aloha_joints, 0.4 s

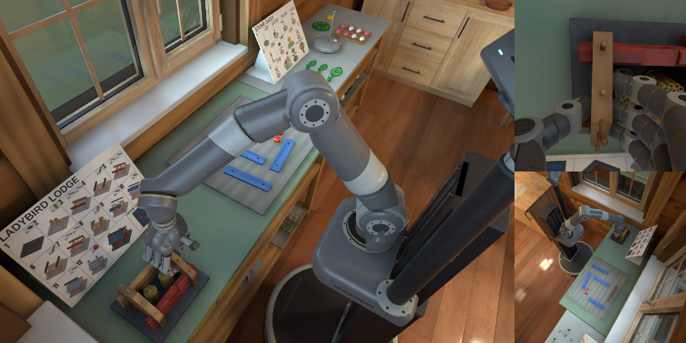R joints -19 33 22 100 -27 56 -59, 513 341 126, 0 6 -100, 1 100 6, 14, tips 0 -19 175, 30 18 178, 0 18 178, -30 18 178. Torso joints 729. Base. Camera 104 614 1025, 31 -58 -75, -85 -52 4
[-0.324, 0.568, 0.386, 1.739, -0.472, 0.984, -1.032, 0.09, 0.000, -0.019, 0.175, 0.030, 0.018, 0.178, 0.000, 0.018, 0.178, -0.030, 0.018, 0.178, 0.729, 0.000, 0.000, 0.000]

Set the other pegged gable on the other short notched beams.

[-0.324, 0.570, 0.385, 1.739, -0.472, 0.980, -1.030, 0.13, 0.000, -0.022, 0.175, 0.030, 0.022, 0.178, 0.000, 0.021, 0.178, -0.030, 0.022, 0.178, 0.729, 0.000, 0.000, 0.000]
